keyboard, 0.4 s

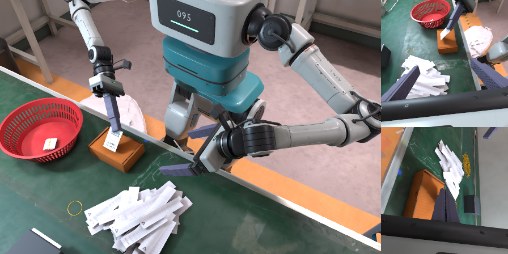R -246 776 697, 25 49 -83, -33 -76 -55, 0. L -35 683 527, -66 65 38, 50 0 86, 128. Base. Camera 881, -1 74 67, 100 1 0

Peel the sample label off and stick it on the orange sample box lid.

R> d3 f23 w4 x1
